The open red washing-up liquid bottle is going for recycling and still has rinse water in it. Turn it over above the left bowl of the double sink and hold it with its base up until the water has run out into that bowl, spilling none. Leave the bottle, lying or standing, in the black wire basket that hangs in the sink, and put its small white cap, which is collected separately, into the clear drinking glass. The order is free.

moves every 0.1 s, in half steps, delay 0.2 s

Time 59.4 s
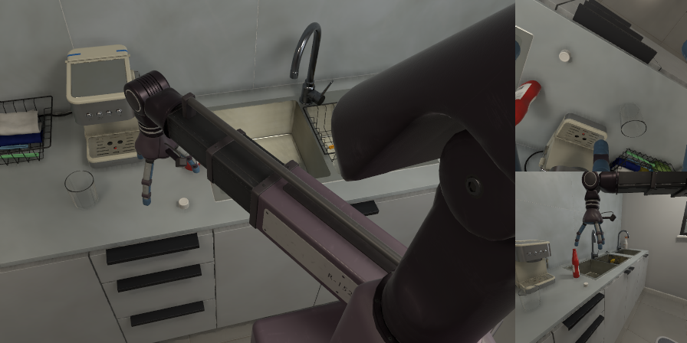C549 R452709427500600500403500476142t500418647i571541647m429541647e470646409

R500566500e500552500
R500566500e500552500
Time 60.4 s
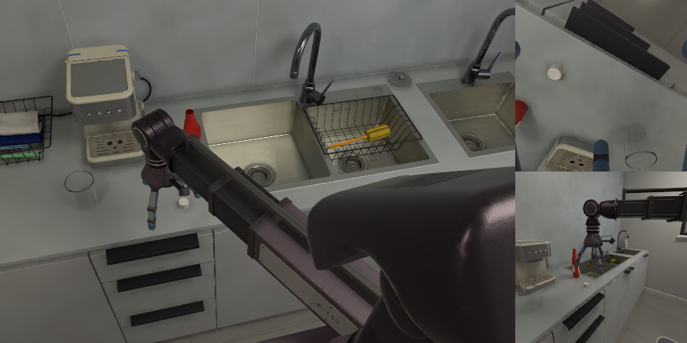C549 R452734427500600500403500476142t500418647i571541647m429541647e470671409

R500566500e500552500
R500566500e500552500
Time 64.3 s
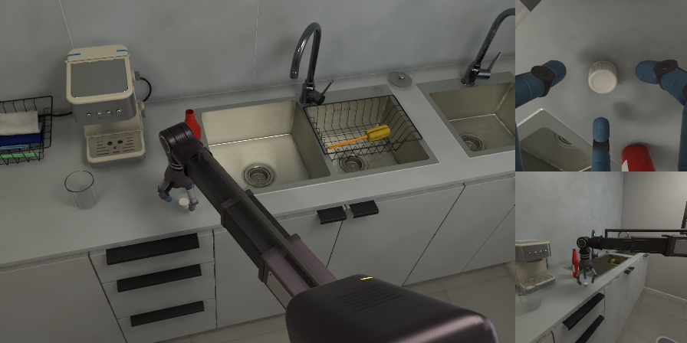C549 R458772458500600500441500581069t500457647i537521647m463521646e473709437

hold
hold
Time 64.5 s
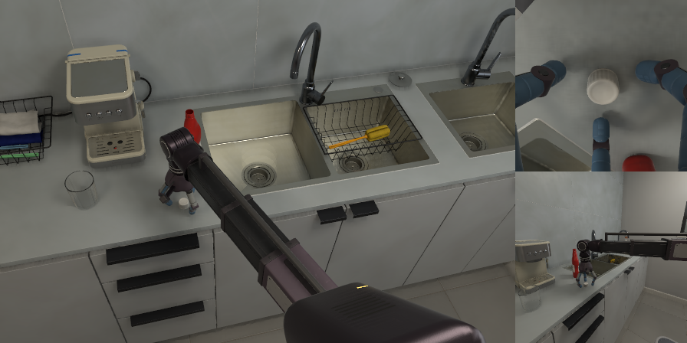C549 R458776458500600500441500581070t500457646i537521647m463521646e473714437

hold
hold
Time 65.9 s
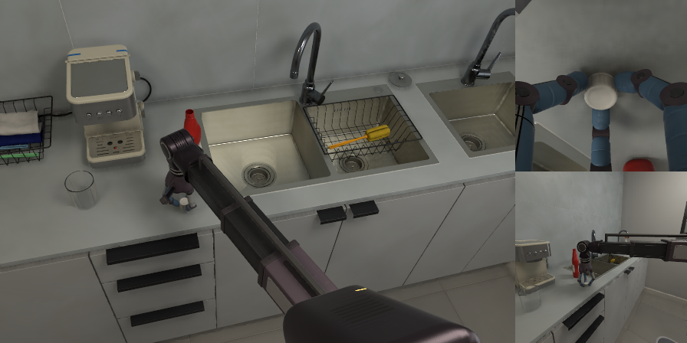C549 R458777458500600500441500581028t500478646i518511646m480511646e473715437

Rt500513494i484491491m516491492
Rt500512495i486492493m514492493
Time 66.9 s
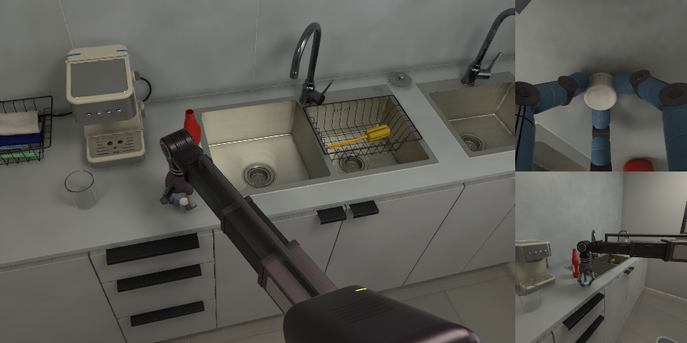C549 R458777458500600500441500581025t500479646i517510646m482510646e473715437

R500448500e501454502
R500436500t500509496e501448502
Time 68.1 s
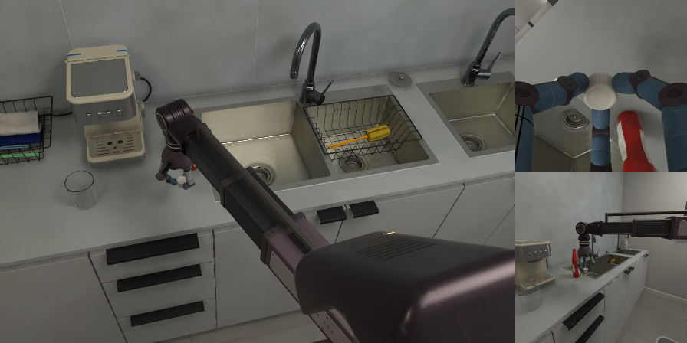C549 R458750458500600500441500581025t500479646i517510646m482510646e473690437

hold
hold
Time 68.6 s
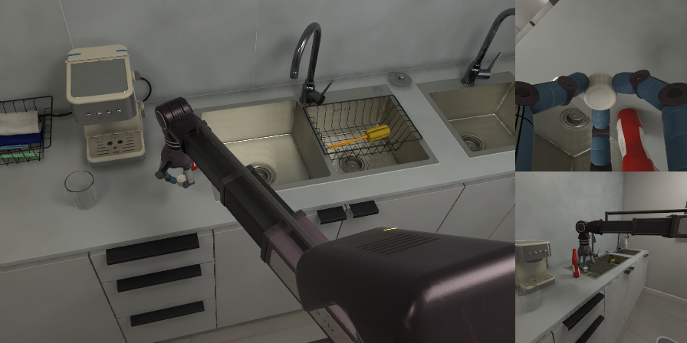C549 R458750458500600500441500581025t500479646i517510646m482510646e473688437

R398500502500542500500
R379500504500552500500
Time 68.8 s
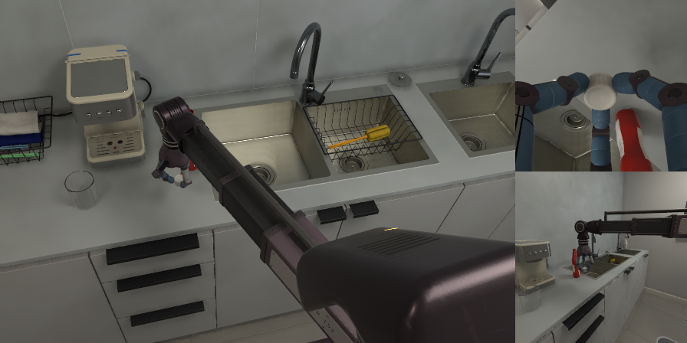C549 R455750458500600500445500583025t500479646i517510646m482510646e470688438

R375500503499554502500
R375500504499556502500i487491493m513492494
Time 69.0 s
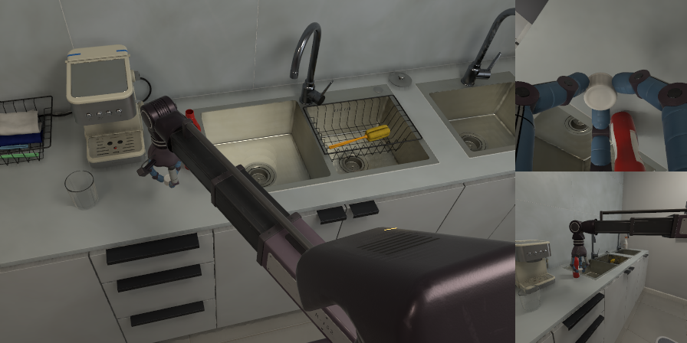C549 R447750458500600500456500590025t500479646i517510646m482510646e462688438

R375500503499556502500
R375500504500556500500
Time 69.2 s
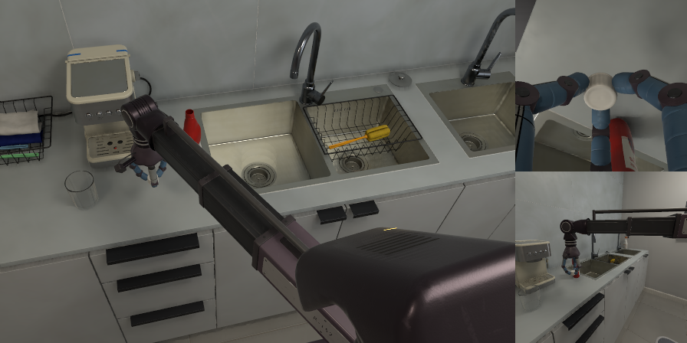C549 R435750459500600500472500596025t500479646i517510646m482510646e451688440

R375500503500556500500
R375500504499556502500
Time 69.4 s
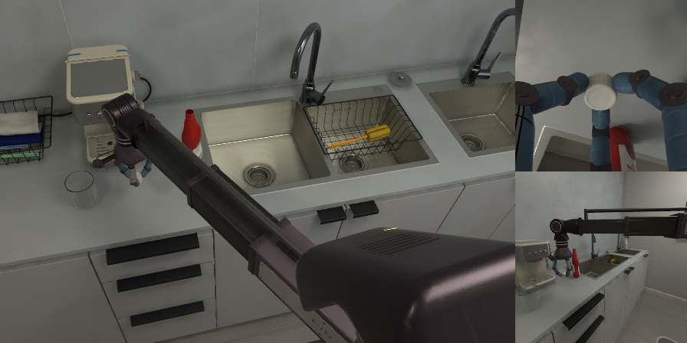C549 R423750459500600500490500599025t500479646i517510646m482510646e441688441

R377500503499556502500
R389500504499552502500t500511495m512492493
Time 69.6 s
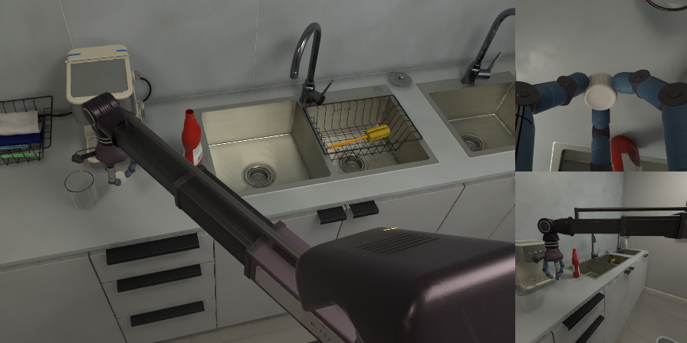C549 R409750459500600500512500599025t500479646i517510646m482510646e424688442

R406500502500544500500m512492494
R431500503500532500500
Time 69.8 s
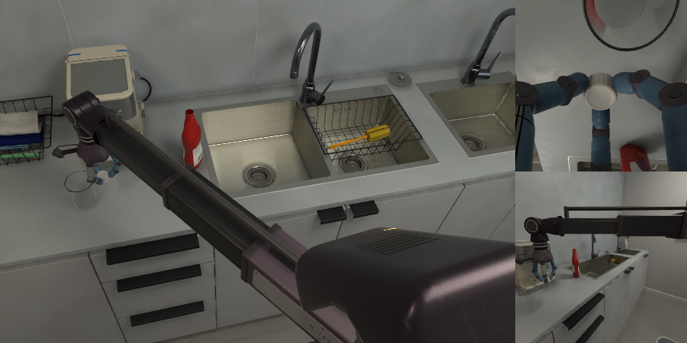C549 R400750460500600500525500597025t500479646i517510646m482510646e419688443

R454500500500522500500
R475500500499512502500
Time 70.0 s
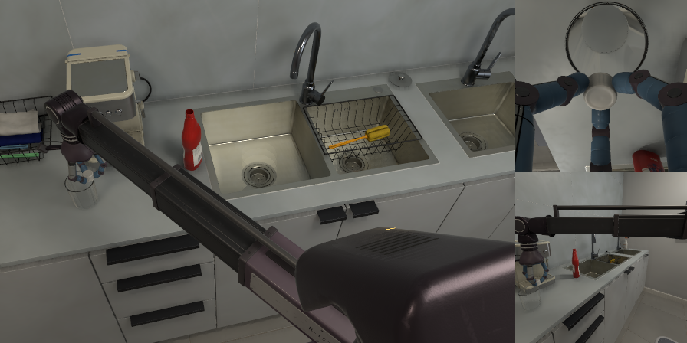C549 R391750460500600500540500592025t500479646i517510646m482510646e410688444

hold
hold
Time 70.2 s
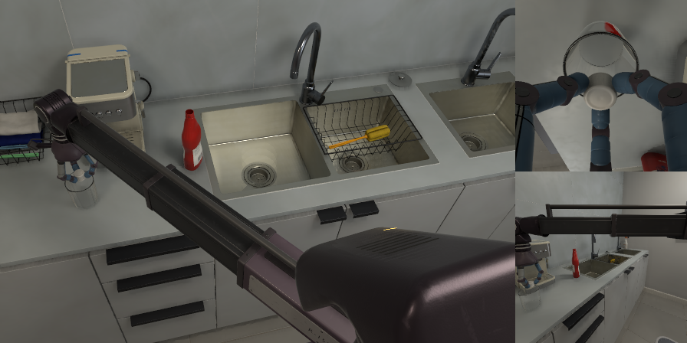C549 R385750460500600500548500588025t500479646i517510646m482510646e404688444

hold
R502502501
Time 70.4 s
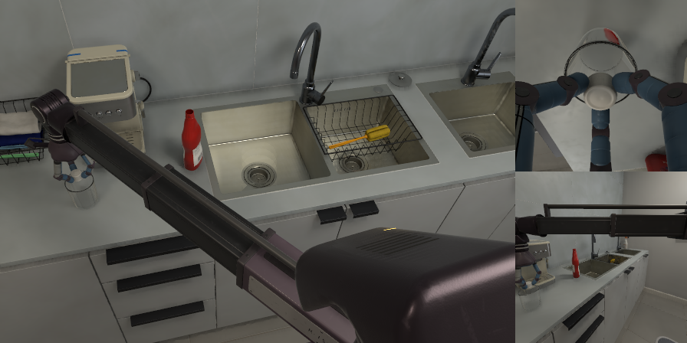C549 R385750460499600500549500587025t500479646i517510646m482510646e404688444

R500510500e500510500
R500524500e498524499
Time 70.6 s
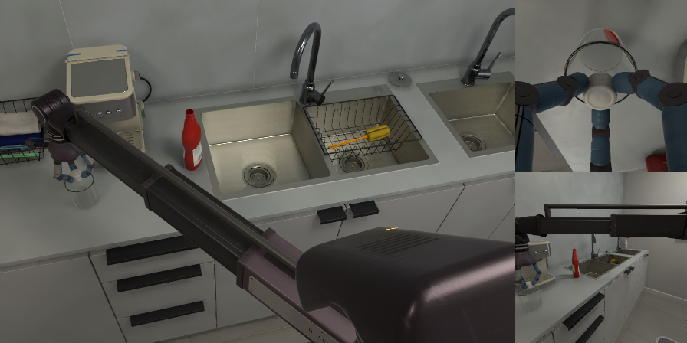C549 R385750460499600500549501587025t500479646i517510646m482510646e404688444

R500536500e498536499
R500536500e498536499
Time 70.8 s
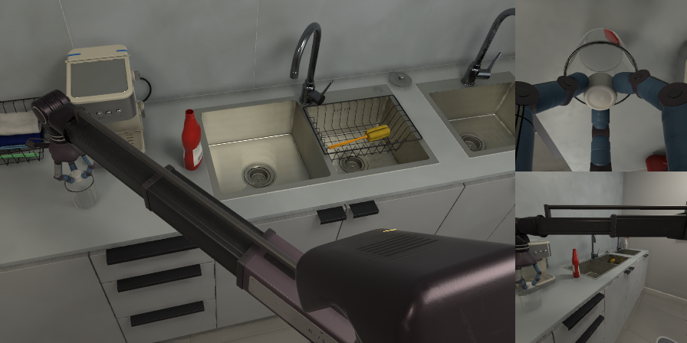C549 R385751460499600500549501587025t500479646i517510646m482510646e404689444

hold
hold
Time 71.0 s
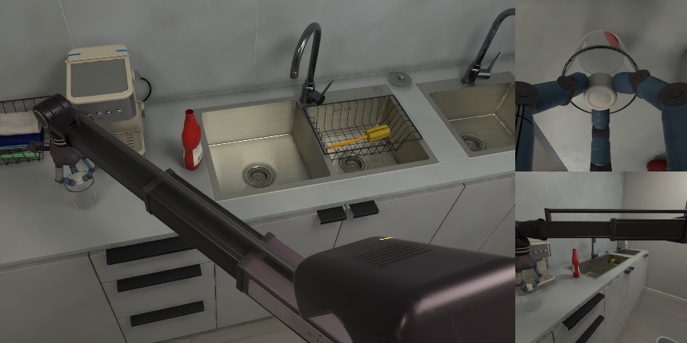C549 R385754460499600500549500587025t500479646i517510646m482510646e404692444

hold
Rt500509497i490493495m509493496
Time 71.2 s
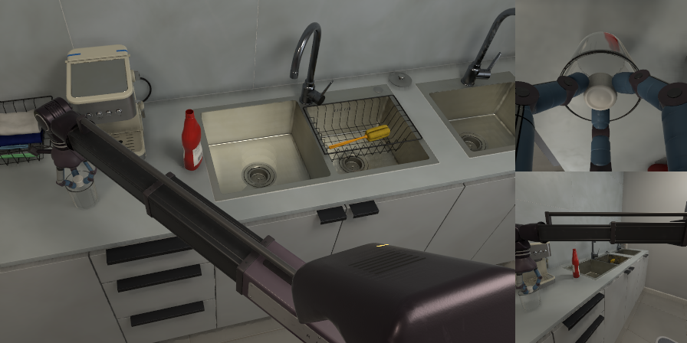C549 R385756460499600500549500587025t500479646i517510646m482510646e404695444

Rt500503499i496498499m503498499
Rt500499500i501500500m500501500
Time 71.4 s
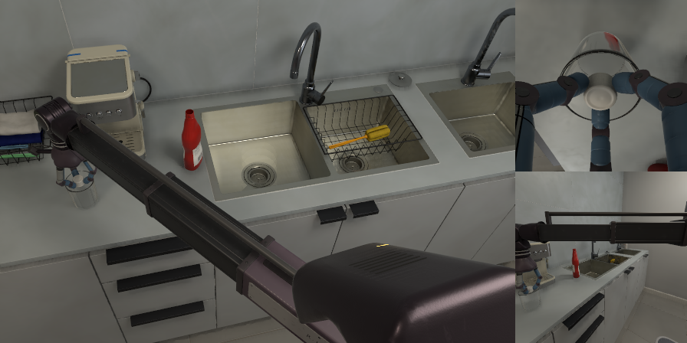C549 R385756460499600500549500587025t500479646i517510646m482510646e404695444

Ri501501500m499501500
Rt500498500i502501500m499501500
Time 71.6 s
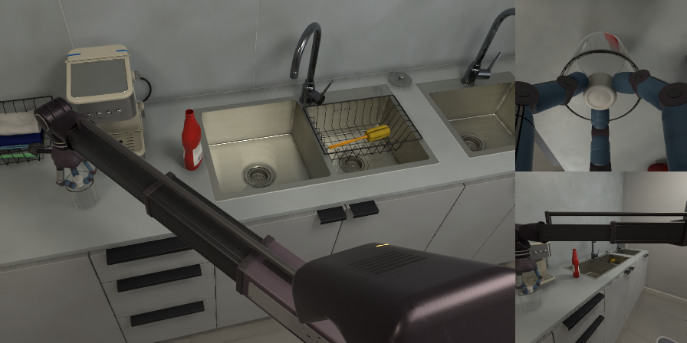C549 R385756460499600500549500587026t500478646i518510646m481510646e404695444

Rt500498500m498501500
Rt500494500i506503500m495503500
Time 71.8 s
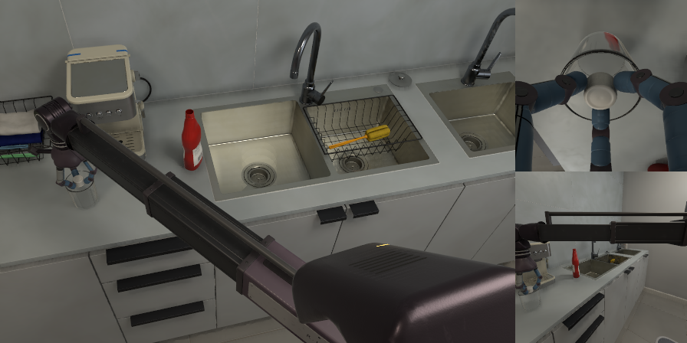C549 R385756460499600500549500587029t500477646i519511646m480511646e404695444

Rt500494500i507504500m494504500
Rt500495500m495503500
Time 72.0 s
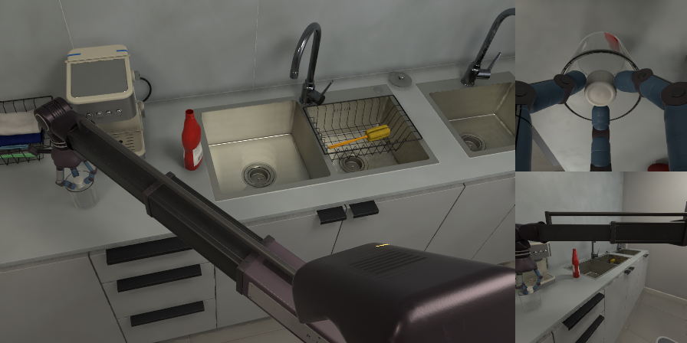C549 R385756460499600500549500587031t500476646i520511646m479512646e404695444

Rm497502500
Rt500497501i503502501
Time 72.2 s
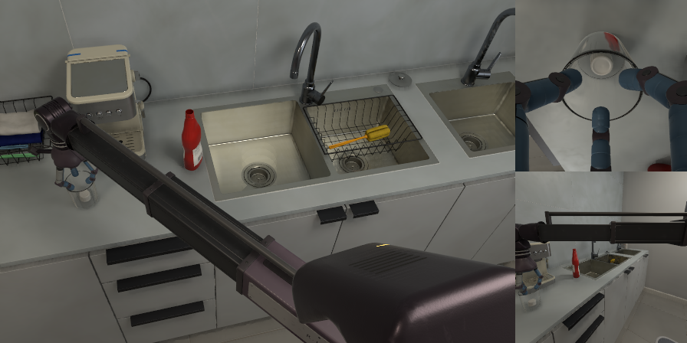C549 R385756460499600500549500587040t500471646i524514646m475514646e404695444

Rt500497501i504503501m497502501
Rt500496501
hold
Ri505504501m496502501
Rt500495501m496503501
Ri506504502
R500490500t500494501i506504502m495503501e500490500
R500476500e500474500
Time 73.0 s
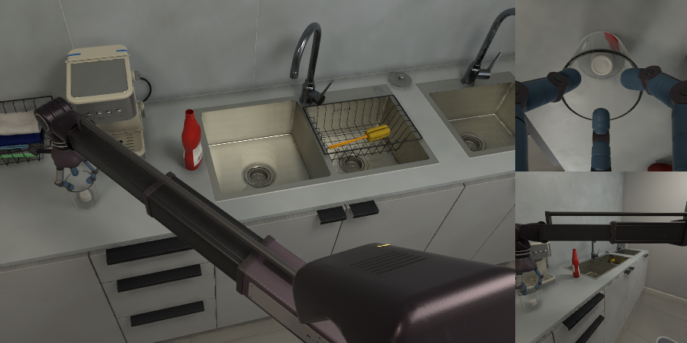C549 R385756460499600500549500587042t500471646i525514646m475514646e404695444

R499460502i506504501m495503501e498460499
R500458500t500499501i501501500m499500500e498458499
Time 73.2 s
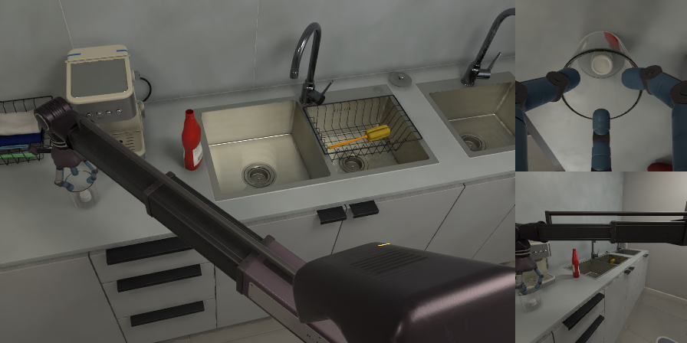C549 R385755460499600500549500587046t500469646i527515647m473516646e404694444

R502468501t500502500i498499500m502499500e498470499
Rt500503500i497498500
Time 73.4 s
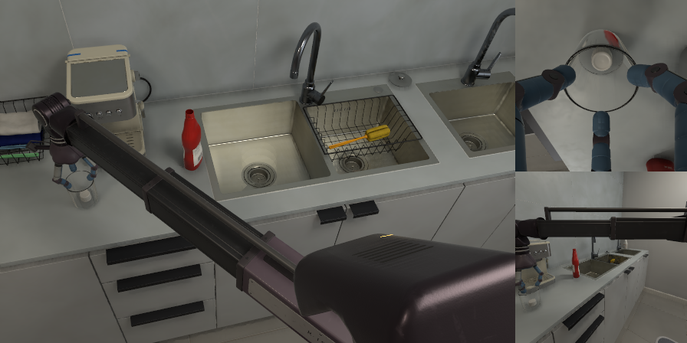C549 R385751460499600500549500587053t500466647i530518647m470517647e404691444

R500498500i497498499
hold
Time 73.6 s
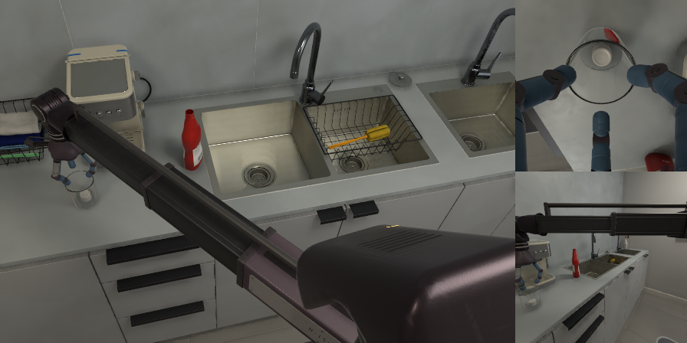C549 R385748460499600500549500587050t500467647i529517647m472516647e404687444

Rm501499500
hold
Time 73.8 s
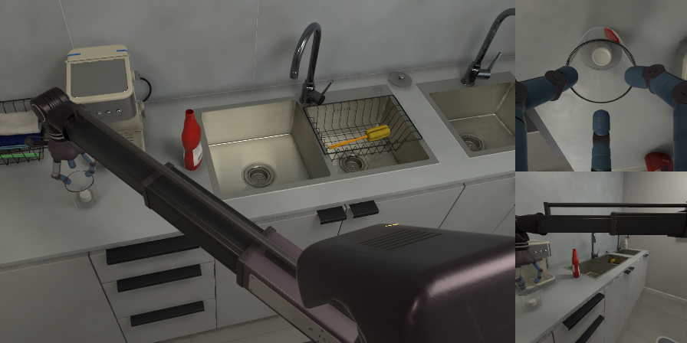C549 R385749460499600500549501587047t500468647i527516646m473516647e404687444

hold
R520500489509508498500t500495500i505503501m495503500
R543498476518518496500t500490500i510505501m490506500
R581494457532532496500t500485499i514508500m486508499
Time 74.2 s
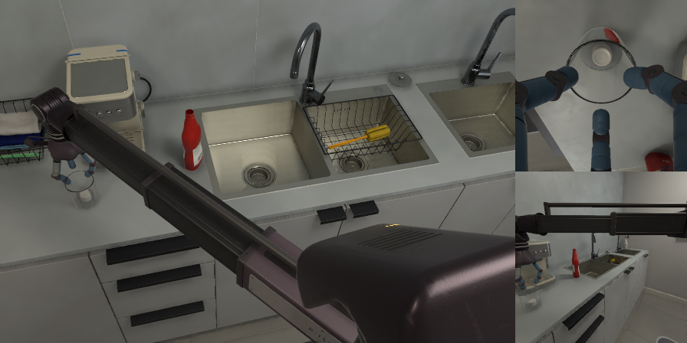C549 R385749460499600500549500587047t500468647i527516646m473515647e404687444

R611486448544542499500t500483500i515509500m485509500
R632478448553548503500t500482500i516509500m484509500
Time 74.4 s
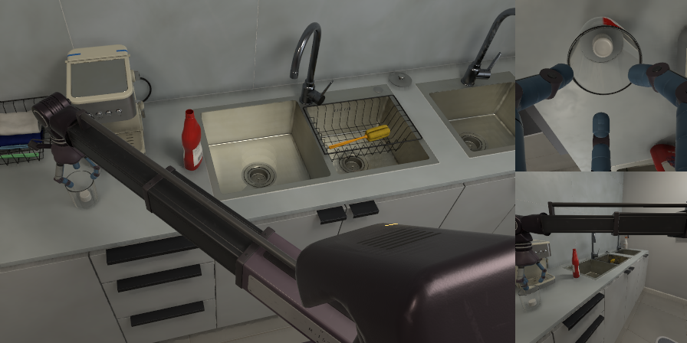C549 R390748458501600507555494584061t500461647i533519647m467519647e407687440

R639466460560552507500t500482500i516509500m484509500
R637454480562552514500t500483499i516509499m484509499
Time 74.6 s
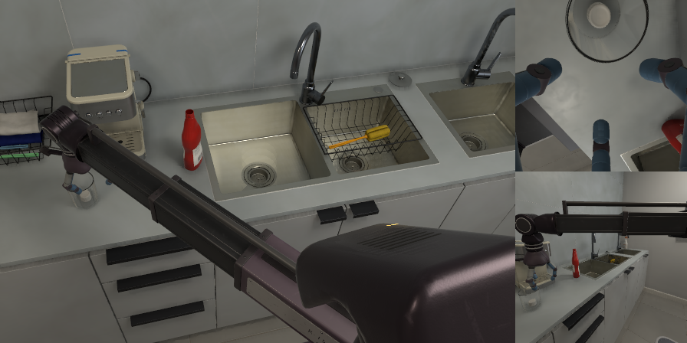C549 R400747453503598521566482573082t500450647i542525647m458524647e415687429

R633442496563550519500t500486499i514508499m486508499
R628434517562548524500t500491500
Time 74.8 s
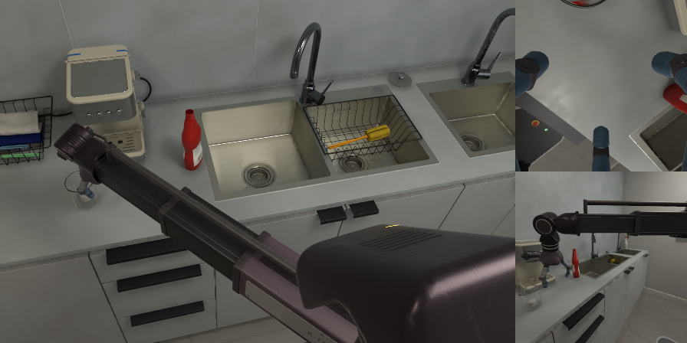C549 R416743450506590543580470552111t500436647i554531647m445531647e433687409

R621426534561544528500
R612424552560540530500m499501500
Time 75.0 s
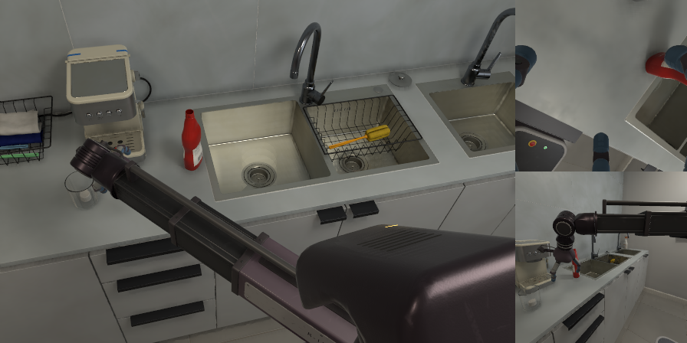C549 R429736451508581559589468533127t500428646i562536647m438536646e444687400

R603420564558536532500
R594420576554532531500
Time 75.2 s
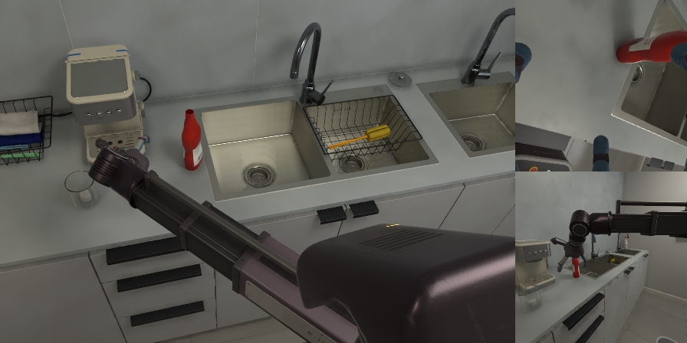C549 R439729456509569572595472515130t500427647i563536647m437536646e454687396

R585422586550528530500
R571430585543524526500
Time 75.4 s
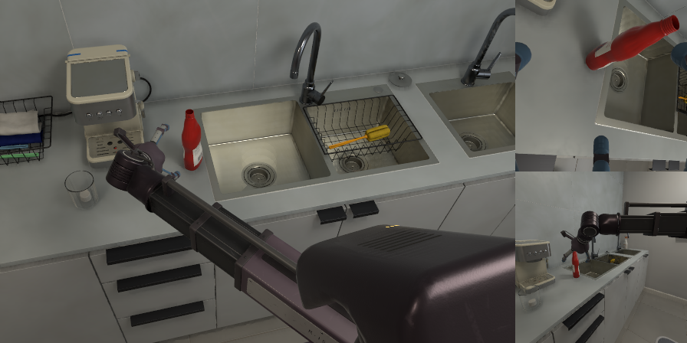C549 R449722463511556582598481500130t500427647i563536647m437537646e461687397

R556440577534518521500
R541456558525512515500
